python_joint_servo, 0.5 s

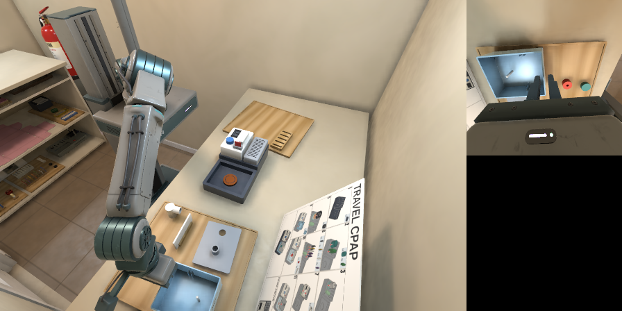R joints 32 65 -36 61 37 64 15, 505 -500 94, 1 0 -100, -99 -13 -1, 15. Torso joints 536. Base. Camera 749 -572 679, -32 63 -71, 90 43 -2
arm.servo_j([0.558, 1.131, -0.629, 1.061, 0.646, 1.124, 0.267])
arm.gripper.move(0.015)
torso.move(0.536)
base.move(0.000, 0.000, 0.000)

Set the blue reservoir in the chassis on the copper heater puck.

arm.servo_j([0.562, 1.191, -0.610, 1.051, 0.655, 1.071, 0.271])
